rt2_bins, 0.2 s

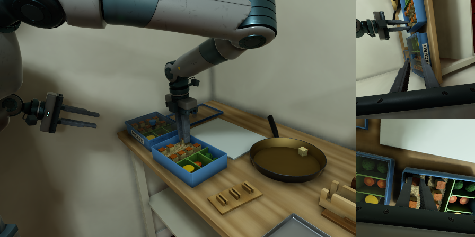R 401 -457 52, 1 -1 -100, -76 -66 0, 20. L 375 -139 157, 42 -79 -44, -25 37 -89, 30. Base. Camera -441 -532 512, 91 10 -41, 7 -99 -9

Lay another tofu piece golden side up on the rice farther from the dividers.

0 128 128 128 128 128 128 200 128 128 128 128 128 128 195 128 128 128
